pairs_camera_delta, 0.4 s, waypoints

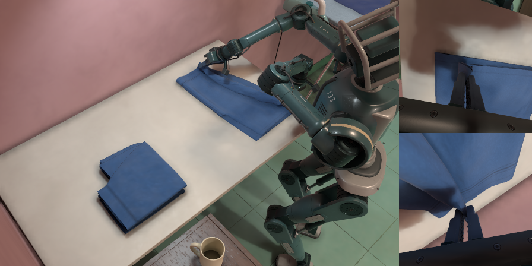R 14 -313 1859, -66 25 70, -68 19 -71, 8. L 379 -127 1716, -13 70 70, -75 40 -53, 5. Base. Camera 2107, 3 -64 -77

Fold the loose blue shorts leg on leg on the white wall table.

R: position x=+1 y=+2 z=+5 rotation rx=-0.8 ry=-0.8 rz=+0.7 grip=-4 | L: position x=+2 y=+9 z=+15 rotation rx=-0.3 ry=+0.0 rz=+0.5 grip=-5
